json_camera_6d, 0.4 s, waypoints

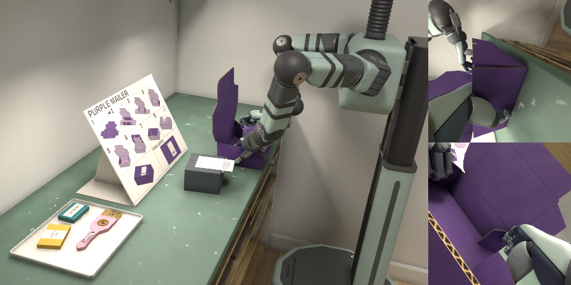R 131 -41 1717, -48 78 41, -87 -49 -9, 30, tips 13 10 91, 13 69 91, 5 36 63, -8 34 55. L 74 61 1531, -60 66 45, -18 44 -88, 5, tips 15 -31 104, 17 -48 103, 4 -49 105, -11 -51 103. Base. Camera 699, 7 -91 -41
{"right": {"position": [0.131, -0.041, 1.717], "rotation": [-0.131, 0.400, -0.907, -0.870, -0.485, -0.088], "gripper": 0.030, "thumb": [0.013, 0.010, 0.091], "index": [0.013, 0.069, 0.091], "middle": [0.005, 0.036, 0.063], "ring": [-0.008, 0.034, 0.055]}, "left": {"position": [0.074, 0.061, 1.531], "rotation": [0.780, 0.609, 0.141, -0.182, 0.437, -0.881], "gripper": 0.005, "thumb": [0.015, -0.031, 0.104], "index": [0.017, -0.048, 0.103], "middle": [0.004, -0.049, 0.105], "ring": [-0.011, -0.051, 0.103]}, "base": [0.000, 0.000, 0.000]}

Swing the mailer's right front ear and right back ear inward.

{"right": {"position": [0.105, -0.033, 1.704], "rotation": [-0.222, 0.390, -0.894, -0.837, -0.547, -0.031], "gripper": 0.030, "thumb": [0.013, 0.010, 0.091], "index": [0.013, 0.068, 0.091], "middle": [0.005, 0.037, 0.063], "ring": [-0.008, 0.034, 0.056]}, "left": {"position": [0.071, 0.075, 1.533], "rotation": [0.766, 0.626, 0.147, -0.185, 0.434, -0.882], "gripper": 0.000, "thumb": [0.015, -0.050, 0.096], "index": [0.017, -0.043, 0.102], "middle": [0.004, -0.043, 0.102], "ring": [-0.010, -0.048, 0.101]}, "base": [0.000, 0.000, 0.000]}
